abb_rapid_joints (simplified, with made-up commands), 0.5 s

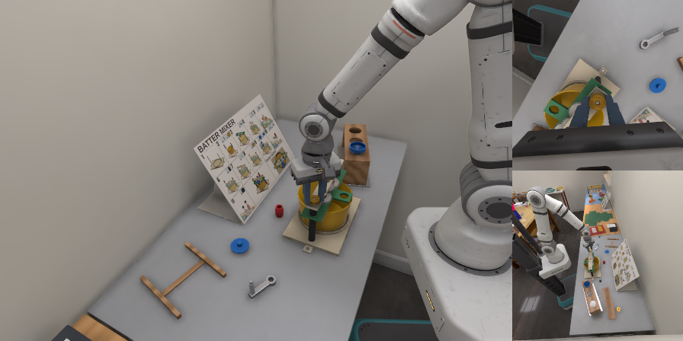R joints 20 12 134 0 34 -127, 398 -121 173, 0 0 -100, 95 31 0, 28. Torso joints 527. Base. Camera 469 514 741, 9 -80 -60, -100 -7 -7
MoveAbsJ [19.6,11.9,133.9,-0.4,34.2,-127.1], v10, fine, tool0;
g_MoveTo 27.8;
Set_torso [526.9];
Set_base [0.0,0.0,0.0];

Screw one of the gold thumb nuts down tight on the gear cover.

MoveAbsJ [19.7,12.1,133.8,-0.2,34.2,-61.8], v10, fine, tool0;
g_MoveTo 21.8;
